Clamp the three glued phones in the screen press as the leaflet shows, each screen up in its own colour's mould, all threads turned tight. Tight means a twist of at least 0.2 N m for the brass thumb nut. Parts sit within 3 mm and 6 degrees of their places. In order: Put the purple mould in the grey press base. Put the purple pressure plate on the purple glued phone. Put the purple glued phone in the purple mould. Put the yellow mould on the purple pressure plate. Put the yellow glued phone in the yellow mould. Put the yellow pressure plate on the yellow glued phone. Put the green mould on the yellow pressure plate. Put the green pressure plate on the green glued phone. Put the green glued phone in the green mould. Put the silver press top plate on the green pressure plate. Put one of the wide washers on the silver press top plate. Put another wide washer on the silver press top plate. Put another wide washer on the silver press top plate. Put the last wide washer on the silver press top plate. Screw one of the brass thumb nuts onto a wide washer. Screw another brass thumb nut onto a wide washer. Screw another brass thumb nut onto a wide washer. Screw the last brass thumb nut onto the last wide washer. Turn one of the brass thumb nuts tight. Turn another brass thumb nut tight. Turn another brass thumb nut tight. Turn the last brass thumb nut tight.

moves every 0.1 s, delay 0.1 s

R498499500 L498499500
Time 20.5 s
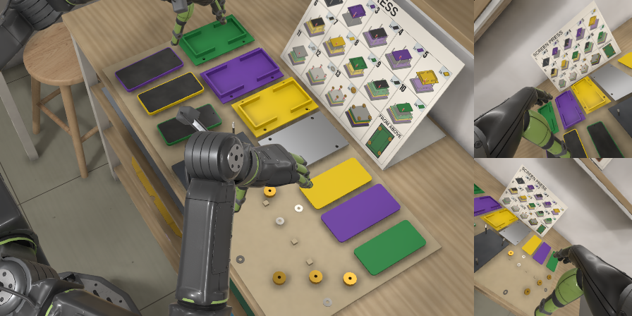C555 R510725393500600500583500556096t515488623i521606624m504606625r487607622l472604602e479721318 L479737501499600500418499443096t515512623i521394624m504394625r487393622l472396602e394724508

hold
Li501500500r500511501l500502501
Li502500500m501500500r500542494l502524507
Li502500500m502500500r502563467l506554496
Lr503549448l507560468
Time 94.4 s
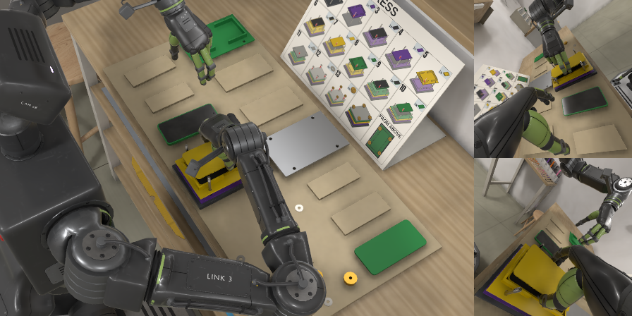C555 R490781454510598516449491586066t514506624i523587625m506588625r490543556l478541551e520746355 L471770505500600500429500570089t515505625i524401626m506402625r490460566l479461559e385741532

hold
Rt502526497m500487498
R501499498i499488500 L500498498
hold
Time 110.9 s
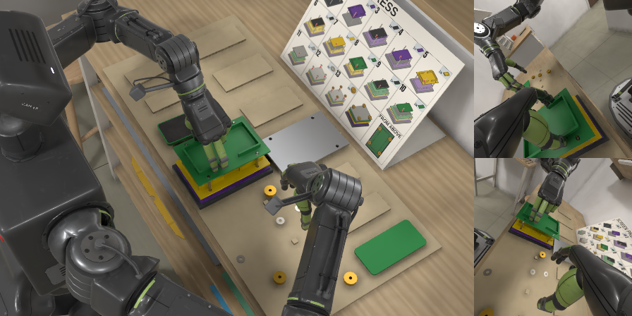C555 R528769412500600500473500596080t515499624i524594626m506595625r490540566l479539560e512735321 L482775449506600503448501586071t514494626i523408627m506408625r490457556l478459551e421748523

L499506501
L499506501
L499506500
L499506500
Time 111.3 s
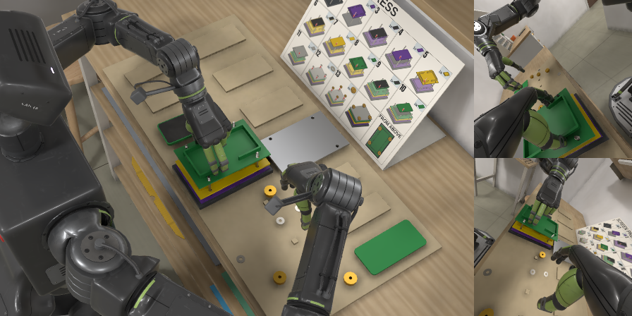C555 R528769412500600500473500596080t515499624i524594626m506595625r490540566l479539560e512735321 L482778449507600503449501586071t514494626i523408627m506408625r490457556l478459551e420750523

L499503500
hold
hold
L499500500
L499501500
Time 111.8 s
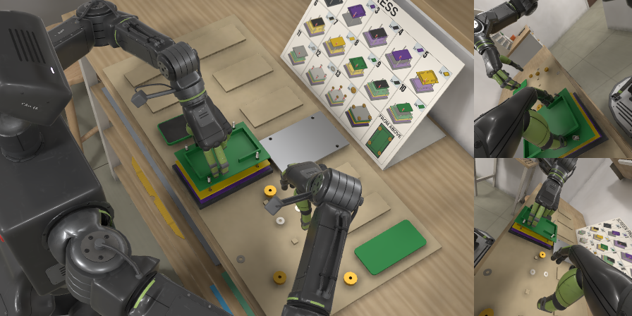C555 R528769412500600500473500596080t515499624i524594626m506595625r490540566l479539560e512735321 L482780449507600503449501586071t515494626i523408627m506408625r490457556l478459551e419751523

L498503500501500499500
L498504500
L499504500
L499503501500500499500
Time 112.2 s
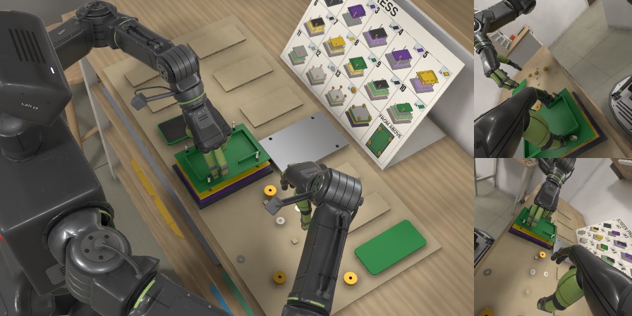C555 R528769412500600500473500596080t515499624i524594626m506595625r490540566l479539560e512735321 L482782449507600504449501586071t515494626i523408627m506408625r490457556l478459551e419752522

L498501500
L498500500501500498500
L499500500
L499500500
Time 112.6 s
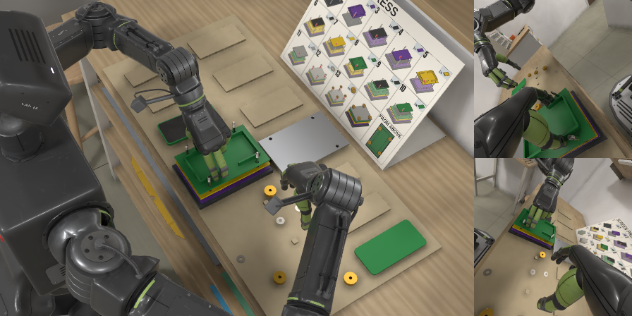C555 R528769412500600500473500596080t515499624i524594626m506595625r490540566l479539560e512735321 L482783449509600504449501586071t515494626i523408627m506408625r490457556l478459551e418753523

hold
L499500500
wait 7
Ri500499500m500499500 Lt501480499i500509500m500510499
Lt499500500i500501500m500501500
Lt500502500i500498500m500498500
hold
hold
hold
R504500499500499499500 L498495500
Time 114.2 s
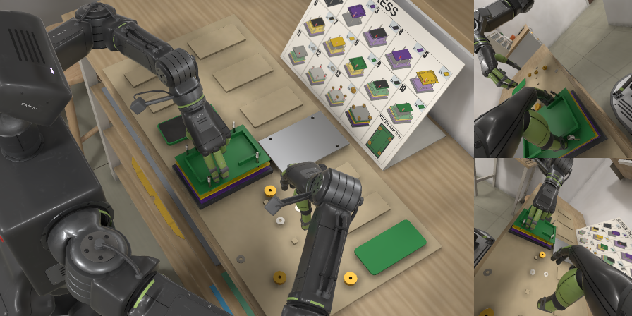C555 R528769412500600500473500596080t515499624i524594626m506594625r490540566l479539560e512735322 L482784449509599504449501586076t514497626i523406626m506406625r490457556l478459551e418753522

R514502497500498499500 L498486500
R526504495501496499500 L498474503
R539506493501494498500 L497463507t500501500m500497500r500501501l500501501
R546508491501493496500 L493467518499500501500t500504500i500499500r500501502
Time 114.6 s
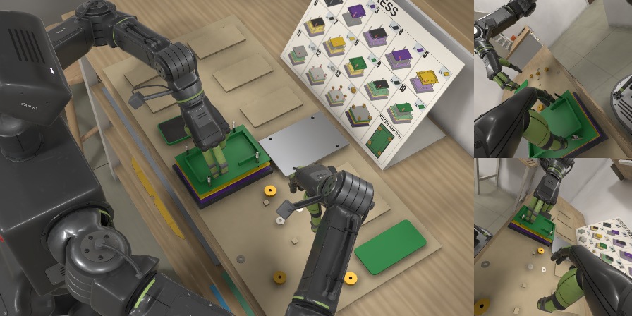C555 R533770411500600500471500596080t515499624i524594626m506594625r490540566l479539560e513736323 L482780449509599504449501586076t515497626i523406626m506406625r490457556l478459551e419750523

R549508490501493496500 L488481533499501503500t500505499i500498499r500502506l501502505
R550508490501492496500 L484494545498502503500t500504499i500498499r500501504l501501504
R550507491501492496500 L483501548498502503500t500503499i500498499r500501506
R547508492501493496500 L484504546499502504500r500501505l501501503e465496510
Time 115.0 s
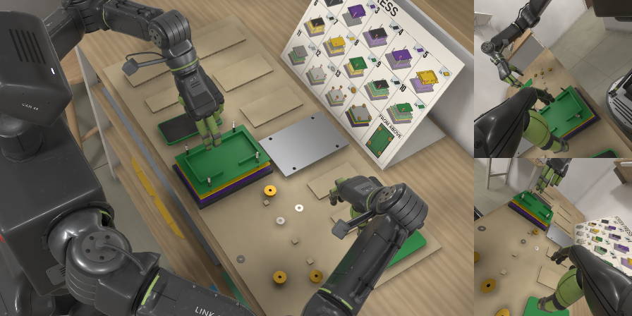C555 R554774407504600503461499592080t515499624i524594626m506594625r490540566l479539560e517738332 L478769459507600503450501587082t514501625i523405626m506403625r490459560l478460554e410745528

R541509492501494497500 L485504541499502504500r500501503e471495507
R535510492501495497500 L487505536499501503500t501501500r500500502l500500502e475498504
R522514495500497497500 L490517527499501502500l500500501e480505501
R509515498 L494529517l500500501e487508499
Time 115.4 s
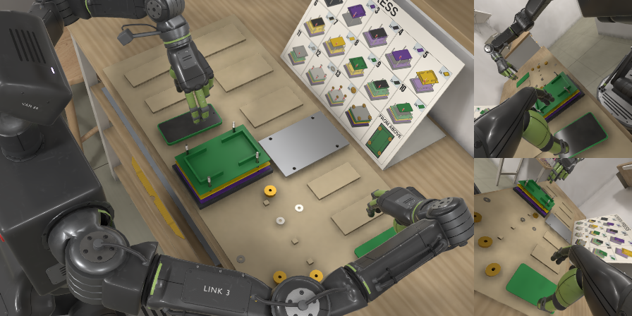C555 R576779403508600506450498587080t515499624i524594626m506594625r490540566l479539560e521737348 L471771481502600500452501588085t515503625i523403625m506403625r490460565l479461558e396744531

R503511499499499499500 L497529508l500500501
L498521501
L499511500
hold
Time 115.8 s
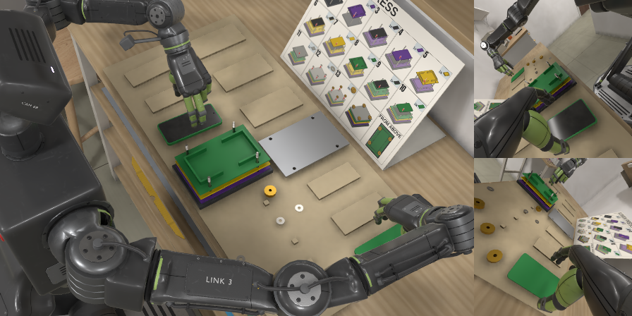C555 R578784402509599506449500586080t515499624i524594626m506594625r490540566l479539560e522737353 L470783485501600500453500588086t515504625i523403625m506403625r490460566l478461559e391747531

L499499499
hold
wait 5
R498498500
L500499499
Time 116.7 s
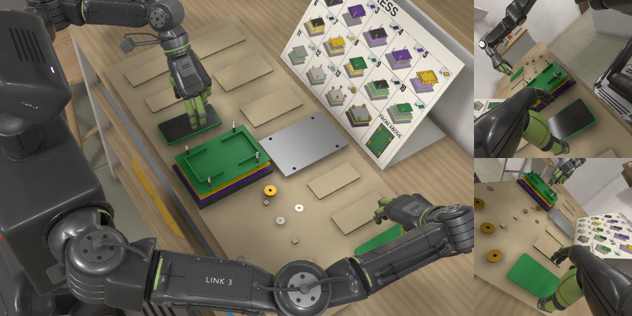C555 R578784402509599506449500586080t515499624i524594626m506594625r490540566l479539560e522737353 L470784485501600500453500588086t515504625i523403625m506403625r490460566l478461559e391748531

hold
hold
hold
R498507500 L499507500t500497500i500502500m500501500
R497515500 L499515499500500501500t500488501i500507501m500506500r500500498l501499499
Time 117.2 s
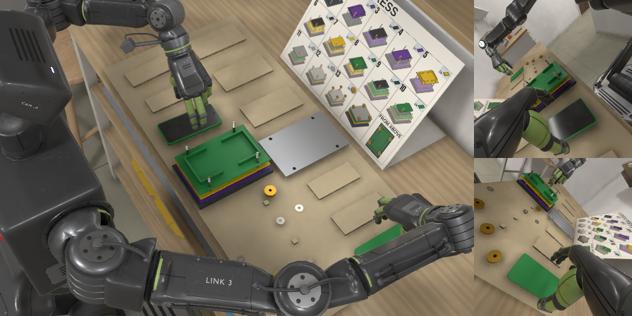C555 R578784402509599506449500586080t515499624i524594626m506594625r490540566l479539560e522737352 L470784485501600500453500588086t515504625i523403625m506403625r490460566l478461559e391748531

R497519500 L500520499t500496501i500503501m500502500r500501500l501500500
R497520500 L500520499500501500500t500487501i500508501m500507500r500500498l500500499
R498517500 L499517499t500504499i500498499m500499500r500500501l500500501
R499512500 L499512500
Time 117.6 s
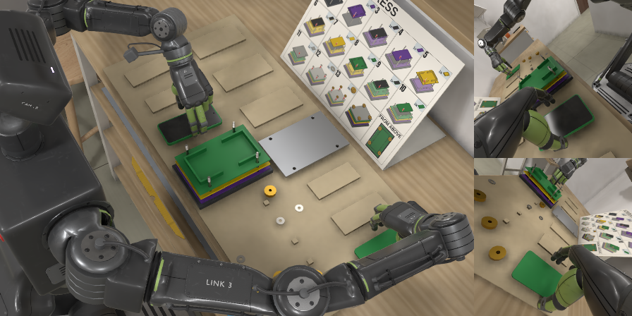C555 R578792402509599505449500586080t515499624i524594626m506594625r490540566l479539560e521741352 L470792485500600500454500589072t515495626i523409626m506407625r490460565l479461559e391751530

R499505500 L499506500m500497500
hold
hold
hold
Rt500506500i500495500m500494500 Lt500494500i500507500m500506500
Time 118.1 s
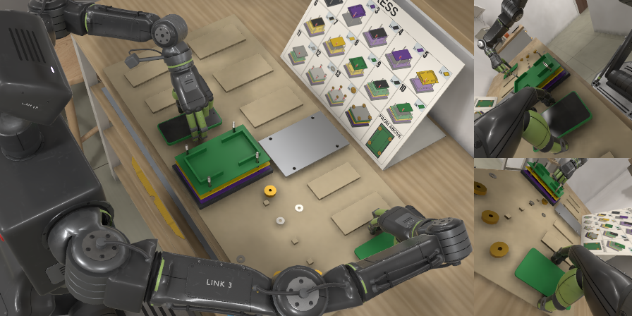C555 R578795403509599505449500586080t515499624i524594626m506594625r490540566l479539560e521743353 L470795485500600500454500589079t515500624i523406625m506406625r490460566l479461560e391752529

Rt500512500i500489500m500489500 Lt500488500i500513500m500512500
Rt500503500i500499500m500498500 Lt500496500i500502500m500503500
Rt501516499i499492500m500492499r500501498l500501498 Lt500490500i500505500m500504499r500500499l500500499
Rt502531496i499486499m500485497r500500497l501500497 Lt501474497i499512500m500510498r500500497l500500497
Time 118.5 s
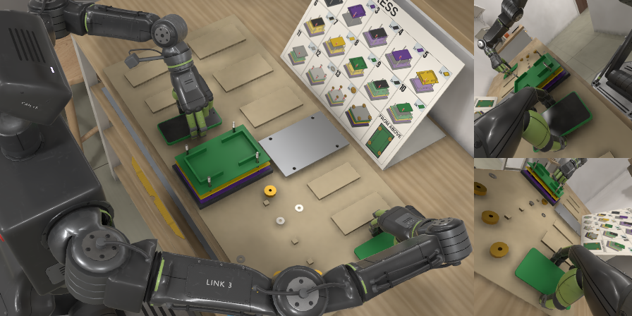C555 R578795403509599506449500586067t515506625i524588626m506588625r490540566l479539560e521743353 L470795485500600500454500589067t515494624i523412625m506413625r490460566l479461559e391752529

Rt503541491i498479498m499479496r500500497l501501497 Lt503460492i499521498m500519496l501500497
R499498500t502538492r500500497l501501497 L499498499t503460491i499521498m499520496r500500497
R499490500i499479498m500479496r500500497 L499490499t503459490i498524497m499522495r500500497l501499498
R498480500t501534493i499481498m500481496r500500497l500500498 L499478500t503462491i498523497m499521496l501500498
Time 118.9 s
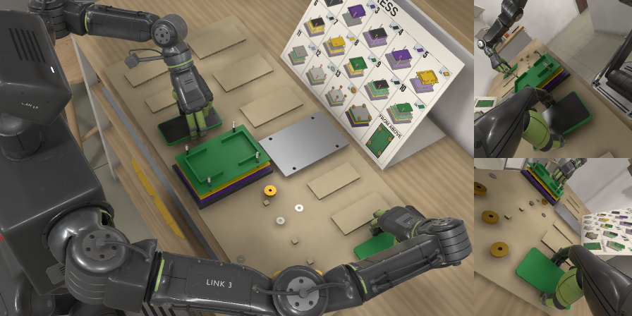C555 R578795403509599505449500586062t515509625i523586625m506586625r490540562l479540556e521743353 L470795484500600500454500589062t515490625i524414625m506414625r490460562l479461556e391752529

R498467499t501530495i499484499m500484498r500500497l500500498e503484495 L499464500t503466493i499521498m500519497r500500497l500500498
R497457500t501526496i499487499m500486498l500500498e503479495 L500454498t502470495i499518499m500516498l500500498
R491454501499501500500t501522497i500489499m500488498r500501497l500501498 L504452491499499500500t501474496i499515499m500513498r500499497l500500498
R483457503499502501500t501519498i500490500m500489499l500501498 L509457483498499500500t501478497i499512499m500511498l500499498
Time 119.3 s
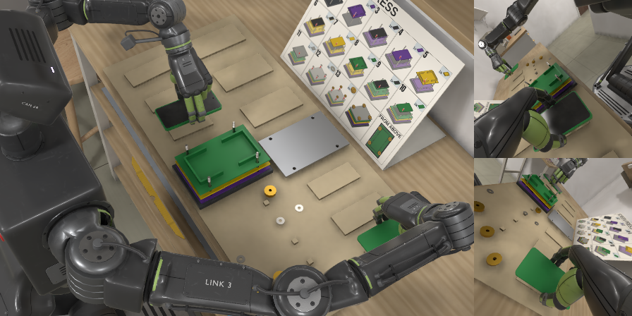C555 R577780403509599505449500586063t515508625i524586625m507586625r490540559l479540553e522737350 L470779484500600500454500589062t515491625i524414625m506414625r490460559l479460553e392747531

R470470505499505502500t501518499i499491500m499490499 L516474471497499500500t501480498i499511499m500510498
R458484507499507503500t501518499i499492500r499501499l500501499 L523490460496498500500t501481498m500509498r499499498l500499499e536501493
R451493508499507503500t501520498i499491499 L526497455496498500500l500499499e539503490
R450497509499507503500t502526497i499488499m500487498r500502499 L525500456496498500500t501475497i499512499m499511498r500499499e538505487
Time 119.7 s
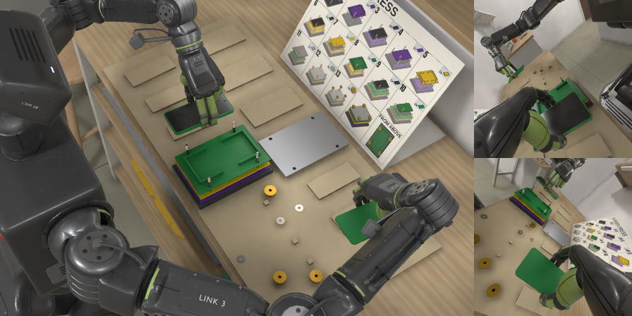C555 R562769405507600503456501590063t515508625i524586626m506586625r490542556l478542551e519735338 L479769470500600495452504587063t515492624i523415625m507415625r490459557l478459552e405745529

R450500510499507503500t502530495i499486499m500485497 L523505459495498499500t502472496i499514499m499512498r500498499
R450500510500507503500e491499479 L520510465496499499500t502471496i499515499m499513498
R452499510500507504500t502528496m500486497e492499483 L511516479498499499500m500513498
R455498509500507504500t501526496i499487499e493499486 L503518492
